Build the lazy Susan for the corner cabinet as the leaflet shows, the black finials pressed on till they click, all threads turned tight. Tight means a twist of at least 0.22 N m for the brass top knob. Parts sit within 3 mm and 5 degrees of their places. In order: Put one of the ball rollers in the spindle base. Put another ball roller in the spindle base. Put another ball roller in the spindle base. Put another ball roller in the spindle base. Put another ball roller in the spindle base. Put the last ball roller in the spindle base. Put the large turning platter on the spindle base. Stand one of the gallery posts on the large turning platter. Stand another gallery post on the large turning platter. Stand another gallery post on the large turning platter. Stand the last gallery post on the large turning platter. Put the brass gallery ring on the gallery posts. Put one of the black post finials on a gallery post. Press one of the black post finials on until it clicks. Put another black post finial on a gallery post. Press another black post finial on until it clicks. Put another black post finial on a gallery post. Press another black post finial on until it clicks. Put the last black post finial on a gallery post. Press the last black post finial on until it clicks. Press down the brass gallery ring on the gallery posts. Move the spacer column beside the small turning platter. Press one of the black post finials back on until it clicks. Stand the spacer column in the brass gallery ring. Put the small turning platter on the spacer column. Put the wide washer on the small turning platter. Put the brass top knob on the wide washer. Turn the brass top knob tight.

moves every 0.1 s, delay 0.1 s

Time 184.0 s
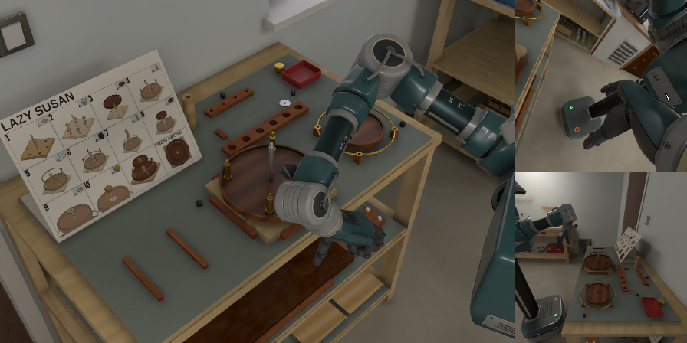C545 R541729422502600501594498535096t515487623i523606624m506607625r490540566l479539560e555660476

R500475501500499500500t500509502i500488501m500491500
R498469512501494500500t500511502i500486501m500488500
R497473524503489500500t500512501i500488500m500488500e514480505
R494486535504485500500t500510500i500488500m500488500e517473503
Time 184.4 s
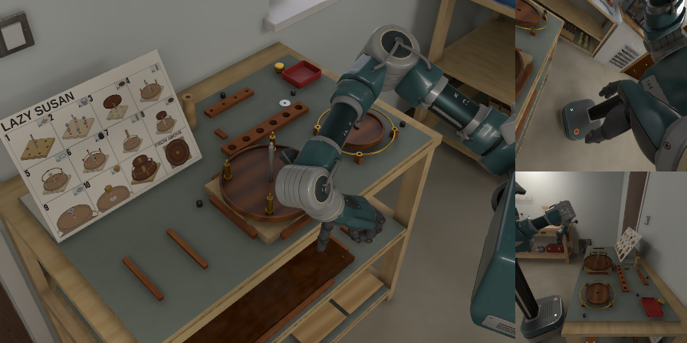C545 R540720426502600502591498541082t515497625i523592626m506596625r490540566l479539560e557657477

R494500539504483499500t500508499i500489500m500488500e518471499
R493507541504482499500t500509499i500488500m501488500e517472497
R493509542504482499500t500510500i500488500m501488500e515480500
R493509542504481499500t500511500i500488500m500488500e512493509
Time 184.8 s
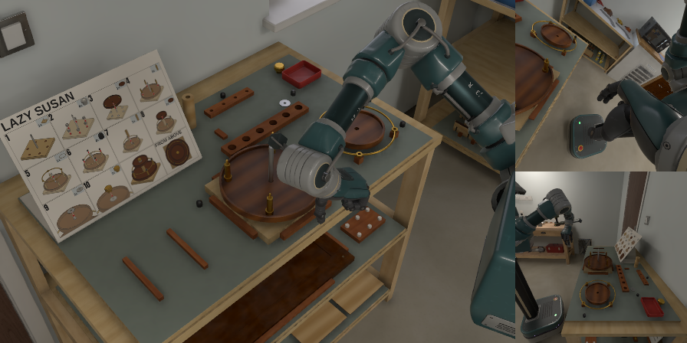C545 R537719443502600507579494561056t515508624i523578626m506582626r490540566l479539560e565645478

R493510542505481499500t500511500i500488500m500488500e511503516
R494510542505482500500t500510500i500489500m500487500e512505518
R496510541505482500500t500510500i500494500m500489500
R499509539504482500500t500510500i500496500m500494500
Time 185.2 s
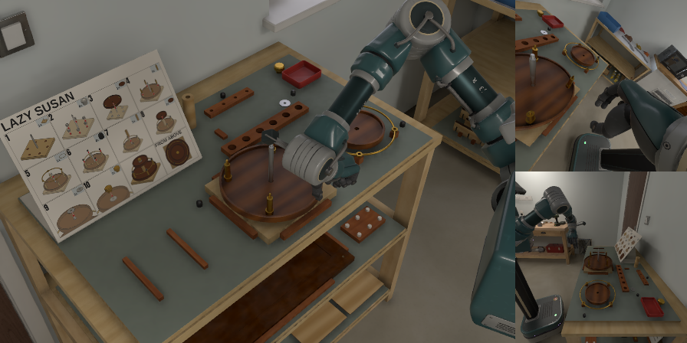C545 R534723460501599512562490578032t515520624i523565626m506568626r490540566l479539560e570644484

R502509538504481500500t500502500
R505509537504481500500t500504499i500496499m500496499r500500499l500500499
R508509536505482500500t500502500i500500499m500499500r499500500l500501500
R511509535505482500500t500505500i500501500r500500501
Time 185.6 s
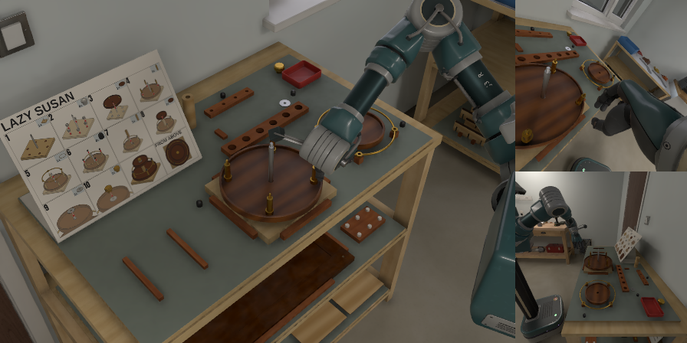C545 R535727479498599517536485592018t515527624i523560625m506561625r490540566l479539559e579646493

R513509534505482499500r500500501
R516509533504482499500t500504499i500499500m500498499r500500499
R520509532504482500500t500502500i501500500m500501500r500500499l500499500e543513526
R523509531504482500500i501500500m500501500e552523530
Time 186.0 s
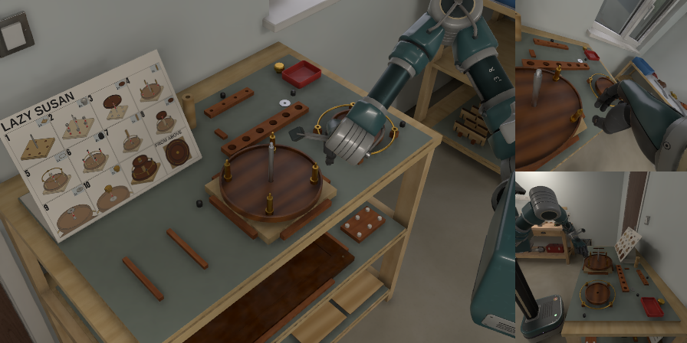C545 R539731492495598521514480597014t516532624i524561625m506561625r490540566l479540560e592648503

R526509530504482500500i500501500e561535531
R529509529504482499500r500500501e572545529
R531509528505482499500e580552521
R531508525505484500500
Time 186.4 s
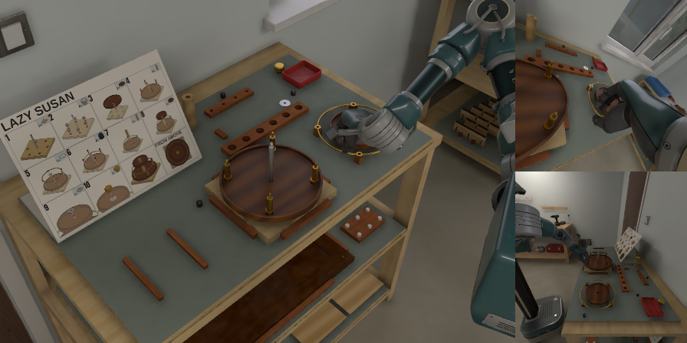C545 R551735507489597523484475596014t516533624i524561625m506562625r490540566l479539560e617661516

R530507522504485500500
R528507519504485500500
R527507518503486500500e579577471
R527507520503487499500e569564461
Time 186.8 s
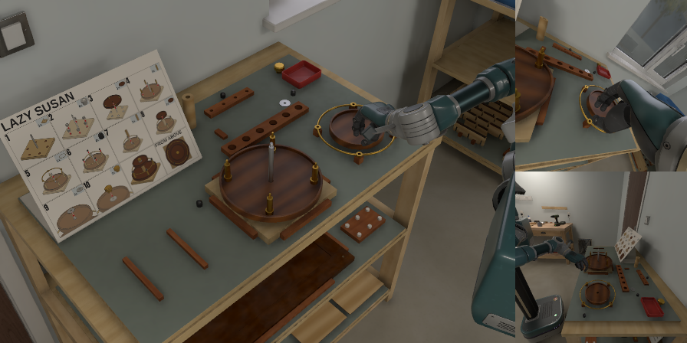C545 R561738516484596525466471589014t516533624i524561625m506562625r490540566l479539560e652687516

R531508523504486499500e566545451
R534509525505483499500e563527445
R536515525505484499500e554515446
R532522522504486500500e538507455
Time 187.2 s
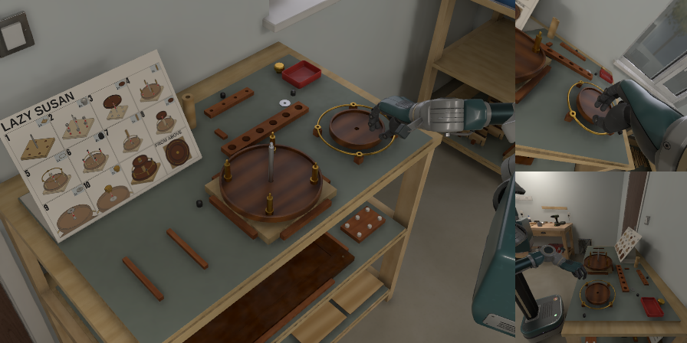C545 R575743527479595525444468576014t516533624i524561625m506562625r490540566l479539560e679706499

R520526514502490500500e522508470
R508524506501495500500e508510485
R500516501
hold
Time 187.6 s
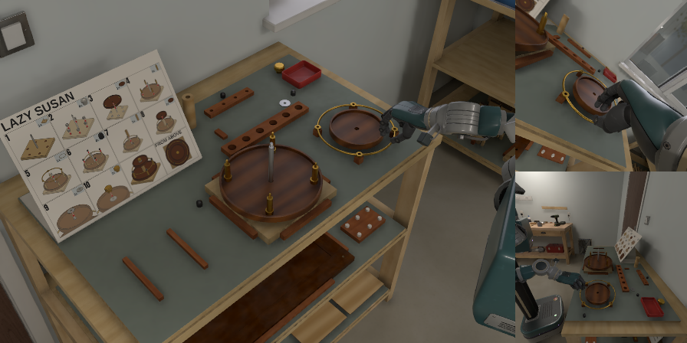C545 R582753532477594525436466568014t516533624i524561625m506562625r490540566l479539560e690710486

hold
hold
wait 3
R498500500
hold
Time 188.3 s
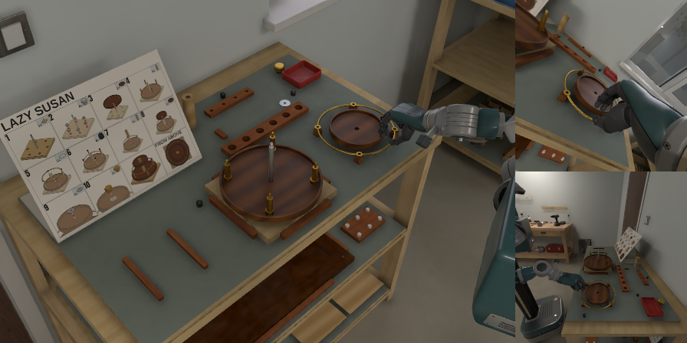C545 R581753532476594525436466568014t516533624i524561625m506562625r490540566l479539560e690711485

hold
hold
R499508498t500502500m500499500
R498516497t500506499i500498500m500497499r500500498l500501499
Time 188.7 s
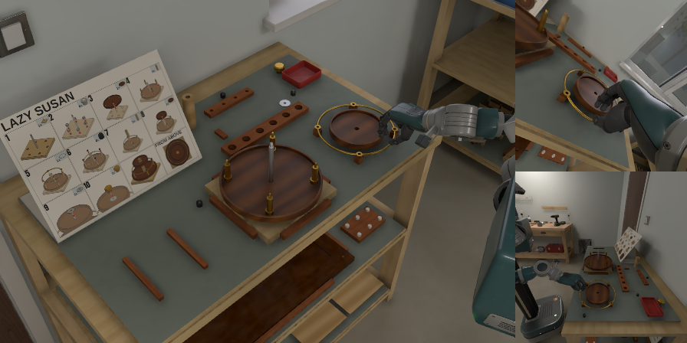C545 R581754533476594525436466568014t516533624i524561625m506562625r490540566l479539560e690711486

R498519498t500502500i500499500m500499500r500500499
R498517498t499499500l501500500
R498510498r500500501e499506499
Rl500500501e499504499
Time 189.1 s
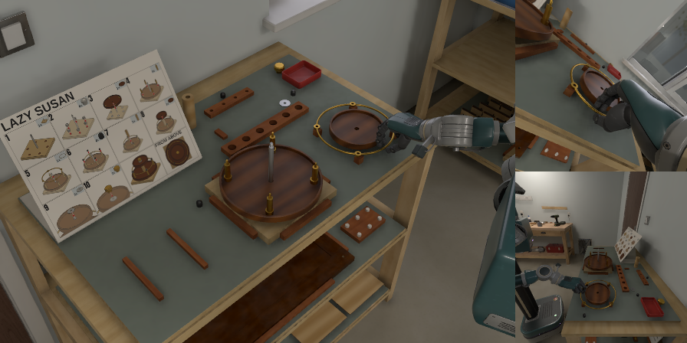C545 R580761532476594525436466568010t515535624i524560625m506560625r490540565l479539559e689713486

R500501499t500499500
R500501499
hold
hold
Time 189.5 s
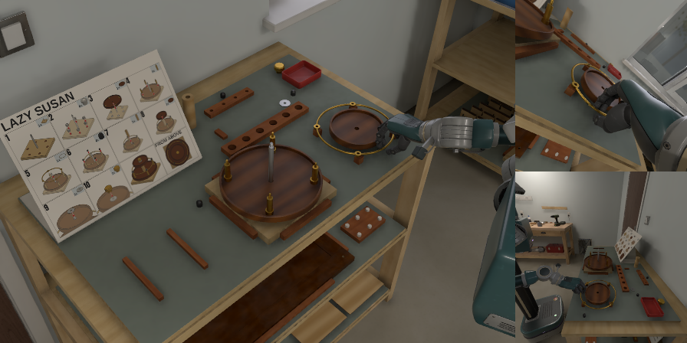C545 R580761532476594525436465568012t515533624i524560625m506560625r490540566l478539560e689714485

hold
Rt500505500i500496500m500495500
hold
Ri500495500m500495500
Rt500504500i500495500m500500499
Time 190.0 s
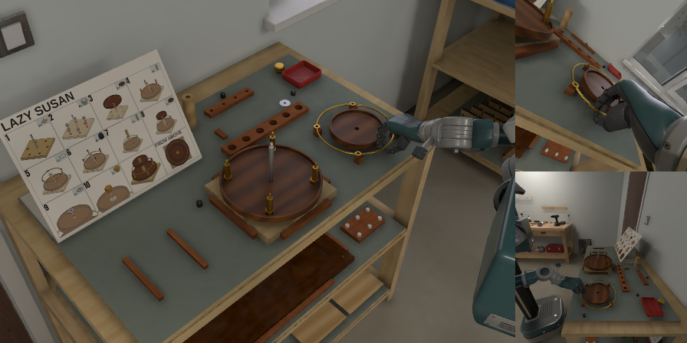C545 R580761532476594525436465568008t515535624i524559625m506559626r490540566l478539560e689714485

Rt500504500i500495500m500501500
Rt500503499i499499499m500498499l501500499
Rt501507497i499498498m500495499r500500498l501500498
Rt501509496i499496498m499494498r500500497l501500497
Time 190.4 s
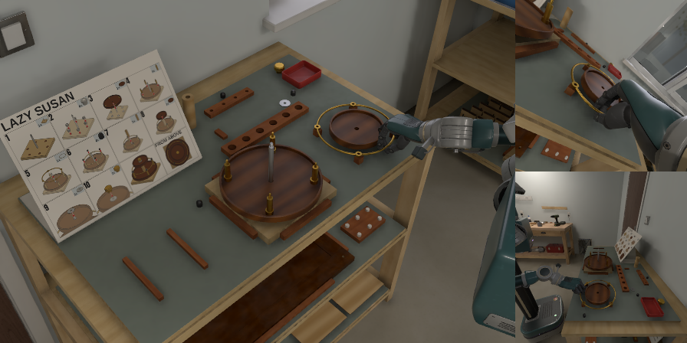C545 R580762532476594525436466569003t515538625i524555626m507557625r490540566l478539560e689714486

hold
Ri499496499r500500497l501500497
R499498499t500504499r500500497
R499497500499500499500m500498499l500500498
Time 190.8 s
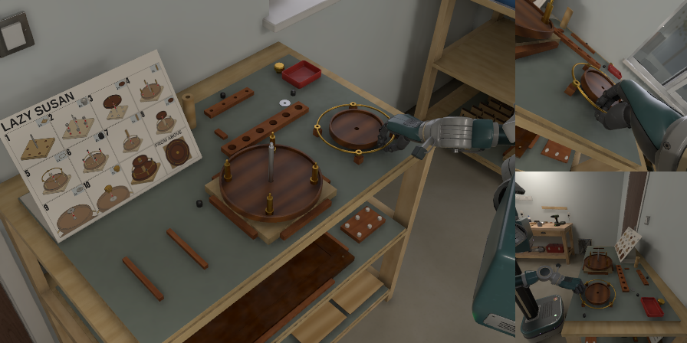C545 R580762532476594525436466569000t516543622i524554625m506553624r490540563l479539557e689714486

R498494500r500500497l500500498
R497489502499500499500l500500498
R495484503499500499500t501506498m500498499r500501497l500501498
R494479504498500498500l500501498e495489511
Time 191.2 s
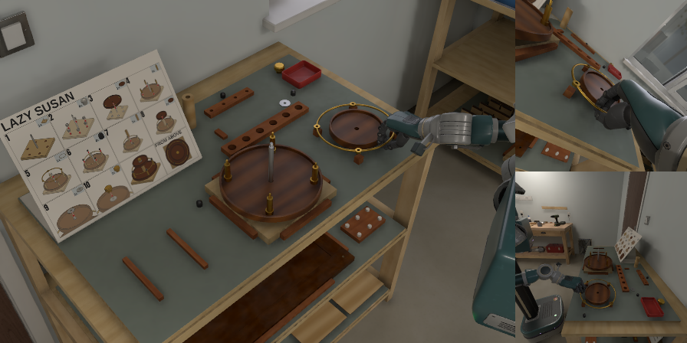C545 R580760532477594524435467569000t515543623i523553625m506552624r490540560l479539554e688712488

R492474505497500497500m500497499r500501498l500501498e494489513
R491470507497500497500t501506498i499497499r499501498
R490467510497500497500l500501499
R489466511496500496500i499496499r499501499
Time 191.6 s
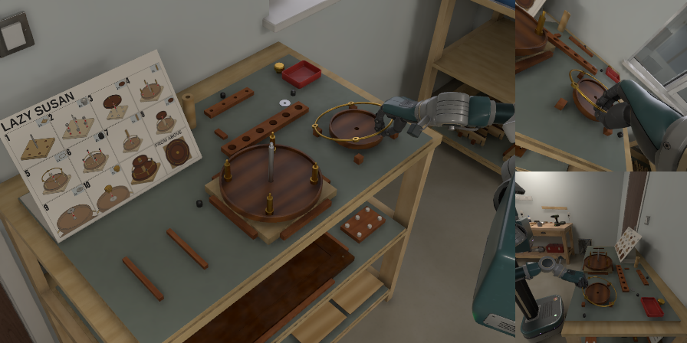C545 R577749535481596520434472570000t515544623i523553625m506552624r490541557l479541552e685707493

R487466513496500496500t501506498r500502499
R485467514496500497500e480491520
R484469516496500497500m500497499
R483470517497500497500t501507498
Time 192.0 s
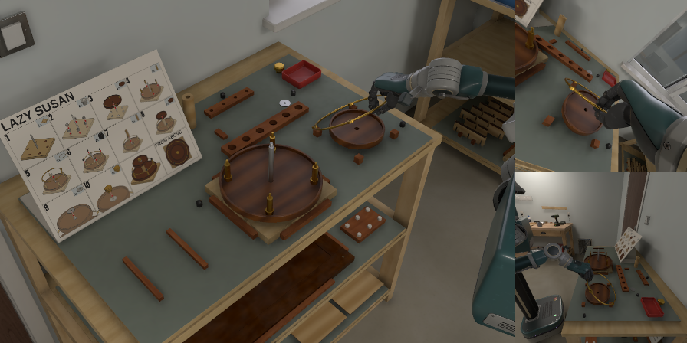C545 R573737540486598515433479571000t515544623i523553625m506552624r490542556l478541551e677701502

R481473519497500496500
R479476521497500496500
R478478523497500497500i500495498m500496498
R478480524497500497500
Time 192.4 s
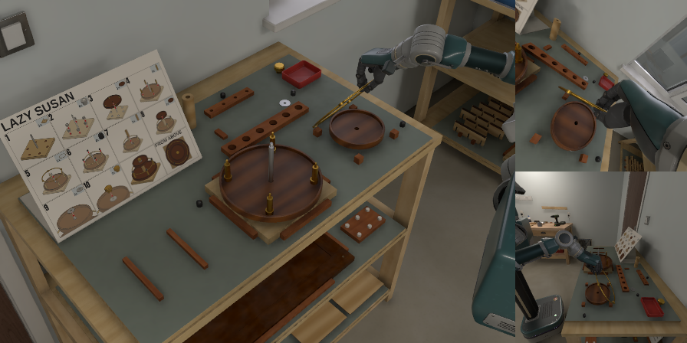C545 R564724549492599509432488572000t516544623i523553625m506552624r490543556l478542551e665694510

R478481524497500497500
R477482523497500497500
R477480520497500498500t500507497
R478477517498500498500
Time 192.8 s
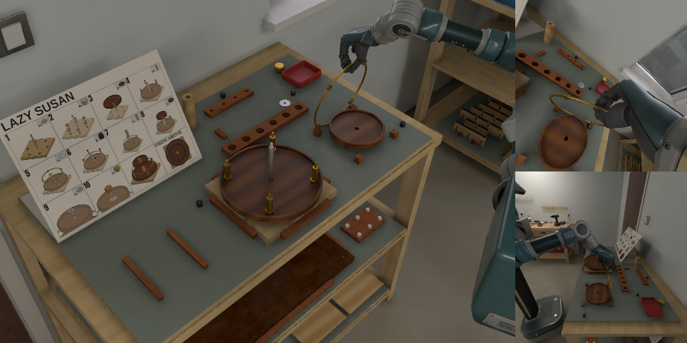C545 R555718558496600504431494572000t516544623i524553625m506551624r490543556l478542551e651686516

R479474512499500498500
R479472506499501499500e472481504
R478471498499501499500e473479502
R477471489
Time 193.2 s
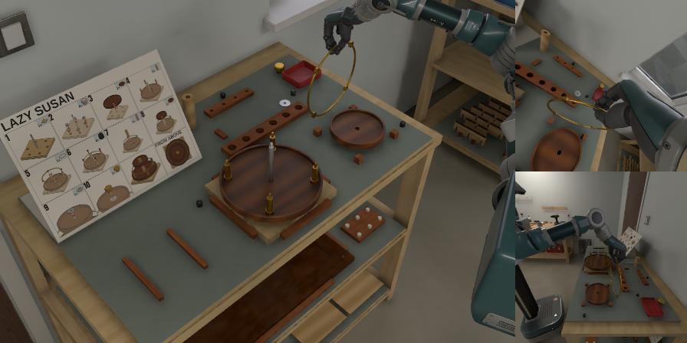C545 R546709565499600501431499573000t516544623i524552625m506551624r490543556l478542551e638679519

R474475481
R472479476
R469485472
R467491468
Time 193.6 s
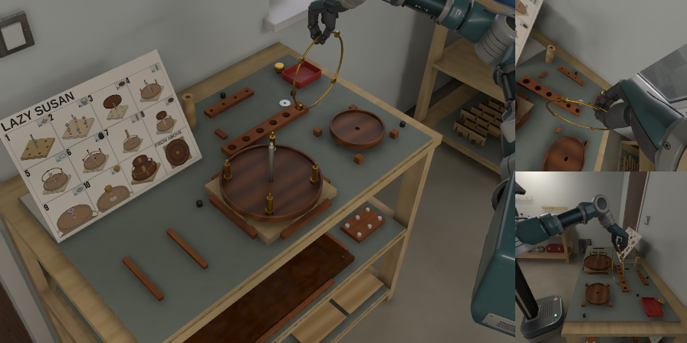C545 R534697558500600500432500573000t516544623i524552625m506551624r490543556l478542551e628672519

R465495465
R465497464499499500500
R465499464
R465499465e471488493
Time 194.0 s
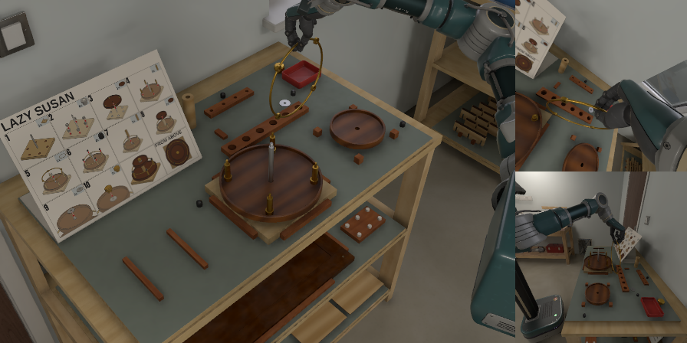C545 R519695545500600500432500573000t516544623i524552625m506551624r490543556l478542551e617667518

R464499465
R465499465
R466500466
R468499468
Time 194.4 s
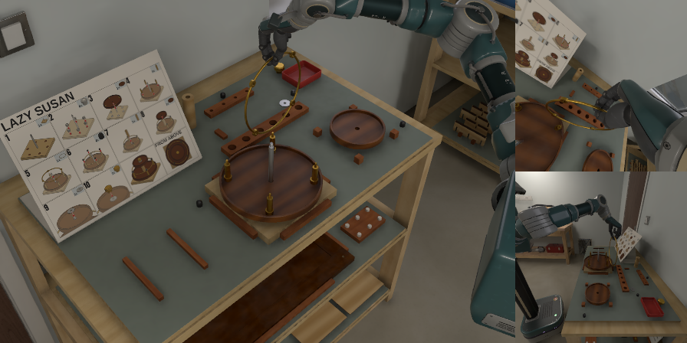C545 R504695530501600500431501573000t516544623i524552625m506551624r490543556l478542551e603662514

R472498471
R476498475
R481499480
R486500485
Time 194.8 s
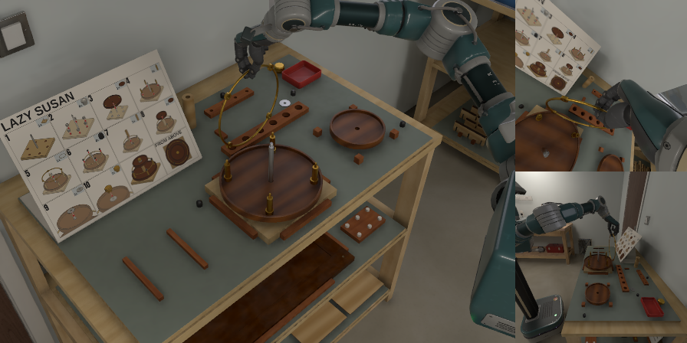C545 R492695518501600500431501573000t516544623i524552625m506551624r490543556l478542551e591660509

R490499489
R494498492
R497498495
R500499497
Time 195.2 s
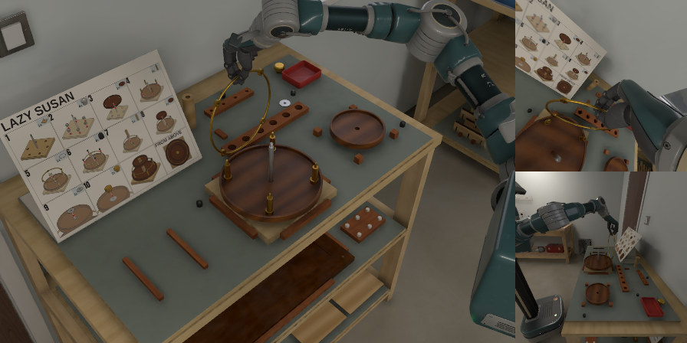C545 R487695514500600500431501573000t516544623i524552625m506551624r490543556l478542551e587659506

hold
hold
hold
hold
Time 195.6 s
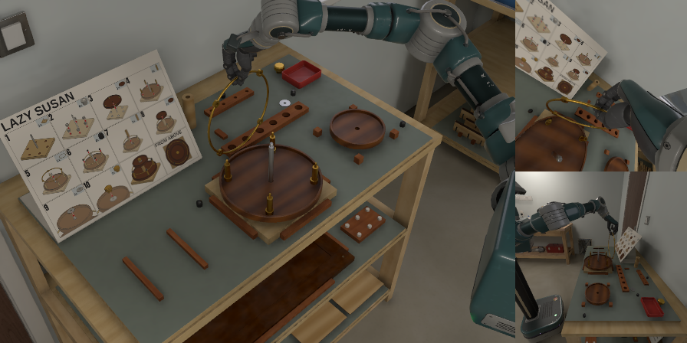C545 R487695513500600500431500573000t516544623i524552625m506551624r490543556l478542551e586659506

hold
hold
hold
hold
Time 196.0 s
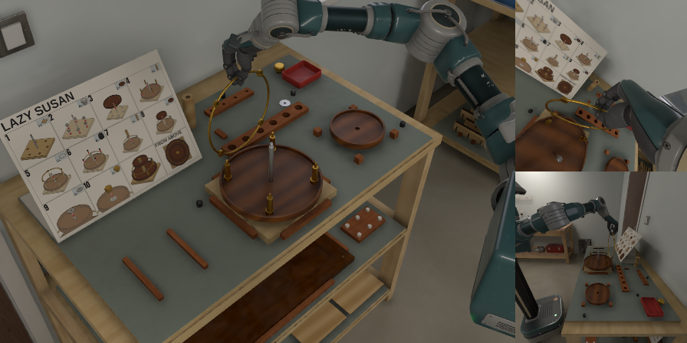C545 R487695513500600500431500573000t516544623i524552625m506551624r490543556l478542551e586659506

R502498497
hold
hold
hold
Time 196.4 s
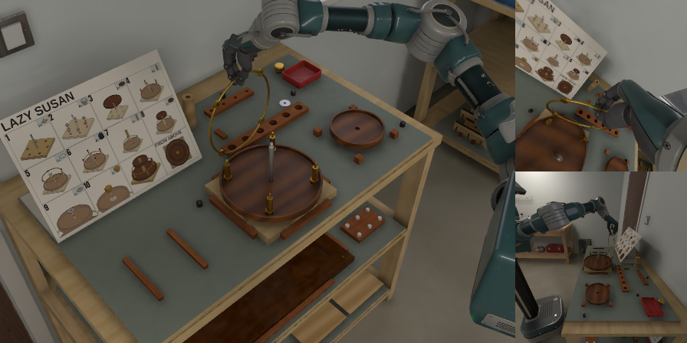C545 R487695513500600500431500573000t516544623i524552625m506551624r490543556l478542551e587659506

R502500497500502500500
R503501495500504500500
R504501494500505500500
R504500495500505500500
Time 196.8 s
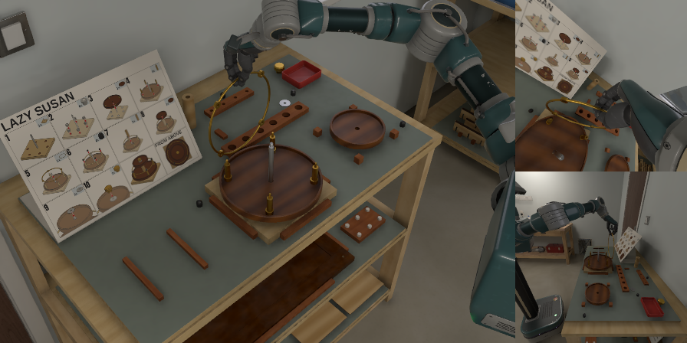C545 R488695513500600500433501574000t516544623i524552625m506551624r490543556l478542551e587659506

R504500495500505500500
R505501494500505500500
R506501492500504500500
R507500491500504500500
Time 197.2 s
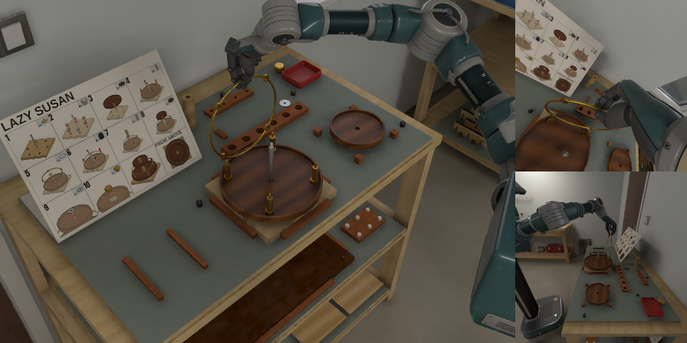C545 R489696511500600499439501579000t516544623i524552625m506551624r490543556l478542551e587659506

R510500489
R512500486
R513500485
R513500485
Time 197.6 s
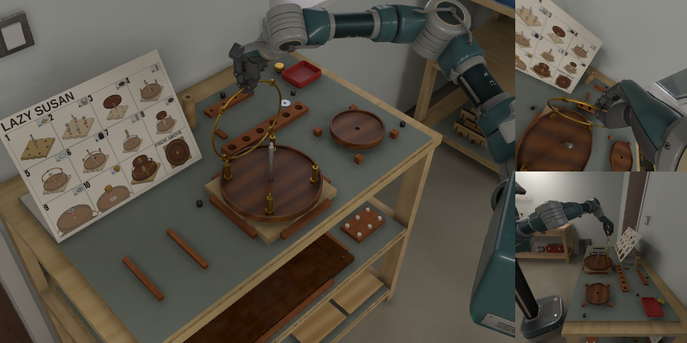C545 R493697507500600499442500581000t516544623i524552625m506551624r490543556l478542551e589658507

R512501485e507497502
R512502485e507495501
R512503484e506498502
R513503485
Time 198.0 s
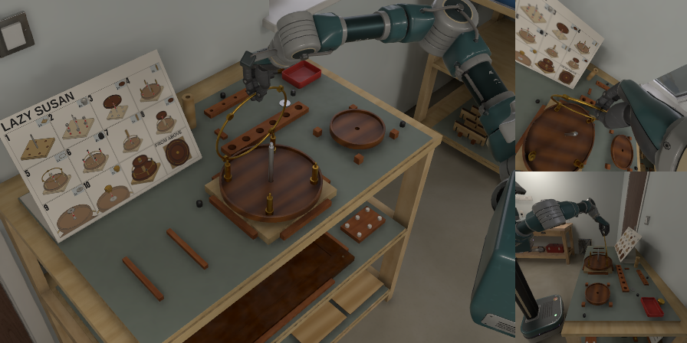C545 R498697501500600500442500581000t516544623i524552625m506551624r490543556l478542551e592657508

R512504486
R512505486
R512505485
R512506485
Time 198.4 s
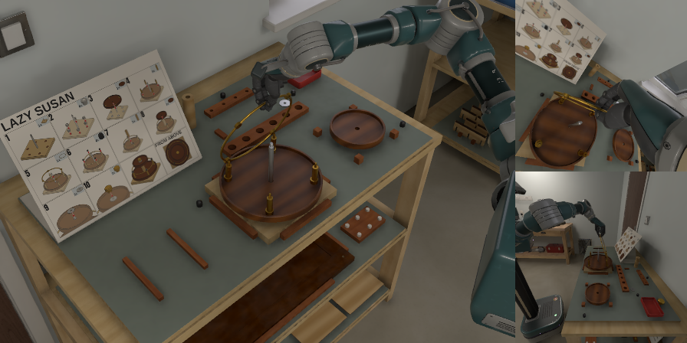C545 R503700496500600500442500581000t516544623i524552625m506551624r490543556l478542551e595657509

R511507486
R511508487
R511508487
R511509487
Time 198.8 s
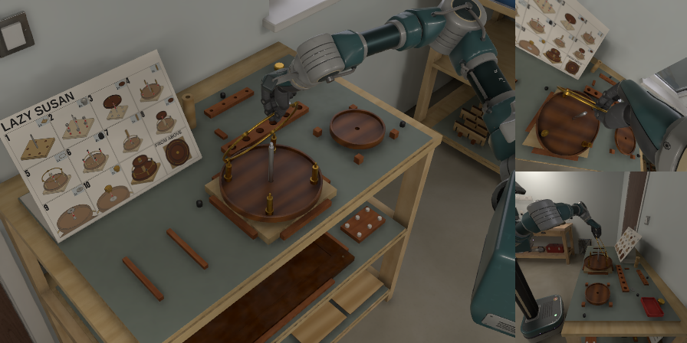C545 R508703491500600500442500581000t516544623i524552625m506551624r490543556l478542551e597658510

R509509489
R507508491
R505506493
R504505494
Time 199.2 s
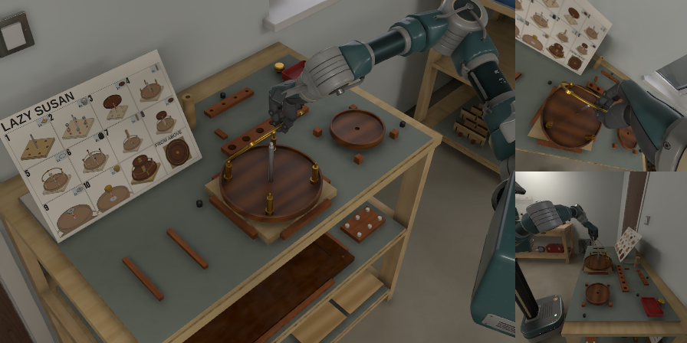C545 R512706487500600500442500581000t516544623i524552625m506551624r490543556l478542551e597659511

R504505495
R504505496
R503504496
R503504496
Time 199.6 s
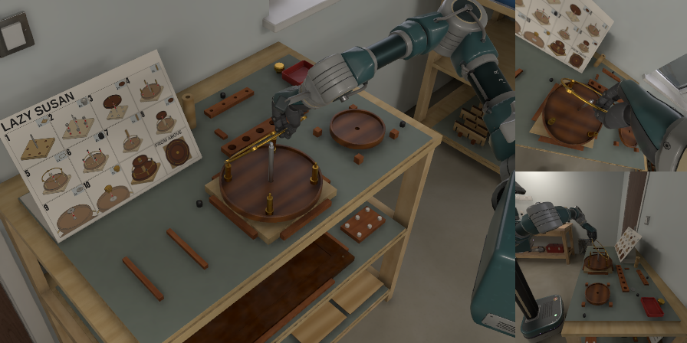C545 R514709485500600500442500581000t516544623i524552625m506551624r490543556l478542551e598660511

R504505496
R504505497
R502503497
hold
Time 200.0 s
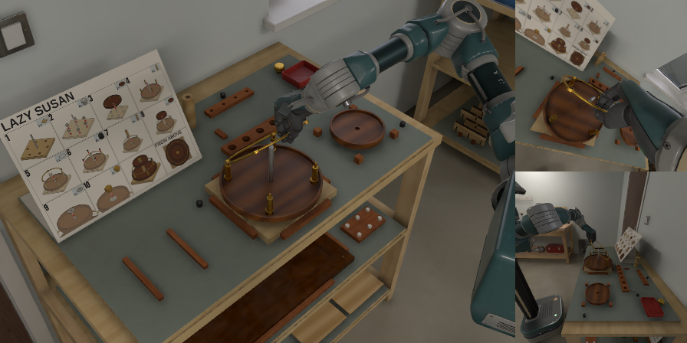C545 R515712484500600499442501581000t516544623i524552625m506551624r490543556l478542551e598660512

hold
hold
hold
R505506495
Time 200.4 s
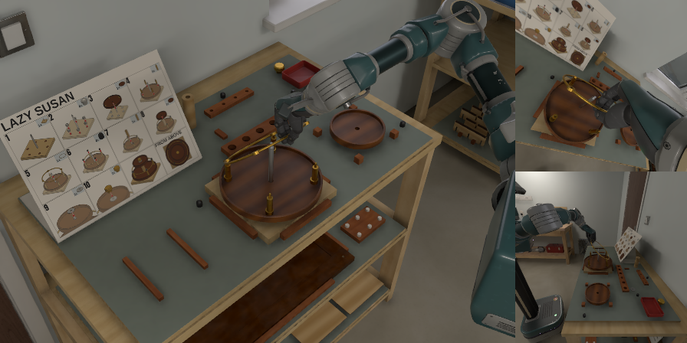C545 R515712484500600499442501581000t516544623i524552625m506551624r490543556l478542551e598661512

R510514492
R512519490
R511521489
R510522490e499506501
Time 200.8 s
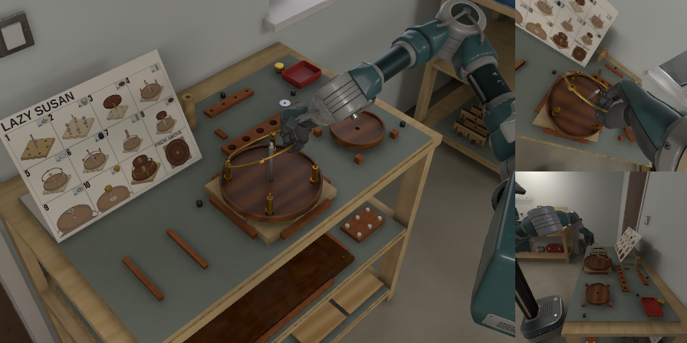C545 R518718481500600500442500581000t516544623i524552625m506551624r490543556l478542551e598662512

R508523490e498506501
R507523491e497508501
R506524492
R505523494
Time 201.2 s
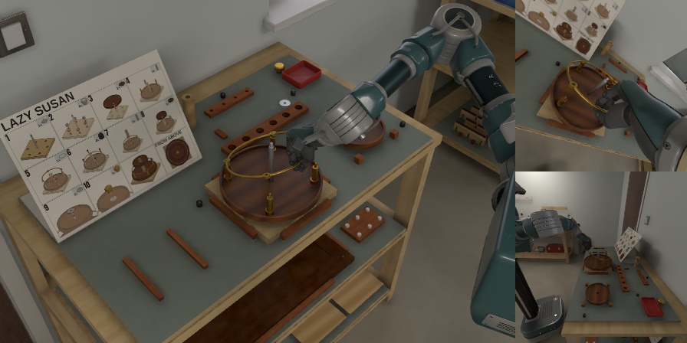C545 R521727478500600500442500581000t516544623i524552625m506551624r490543556l478542551e597665513

R504522494
R503518495
R502514496
R501507498
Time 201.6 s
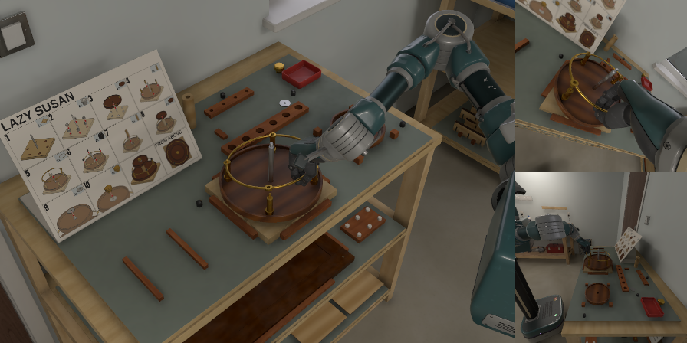C545 R523737476500600500442500581000t516544623i524552625m506551624r490543556l478542551e595669513

hold
hold
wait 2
R501503499
R502506499
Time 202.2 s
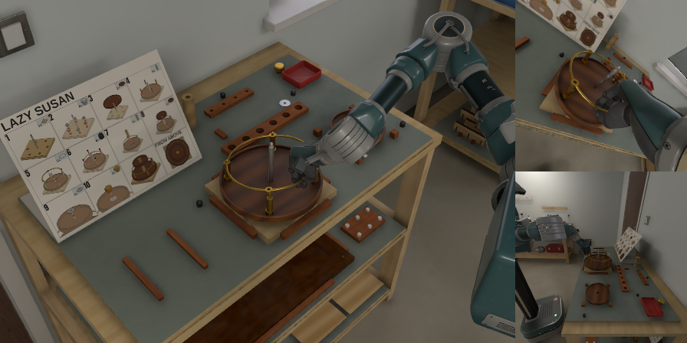C545 R523738476500600500442500581000t516544623i524552625m506551624r490543556l478542551e595670513

R502508499
R501507499
R501507499
R501507499
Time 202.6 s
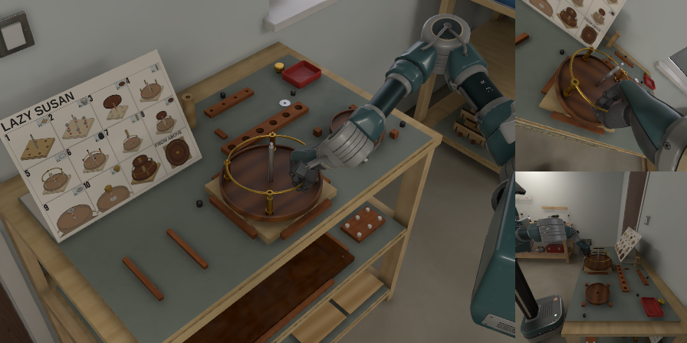C545 R524742477500600500442500581000t516544623i524552625m506551624r490543556l478542551e595672514

R500507499
R500506499
hold
R501501498
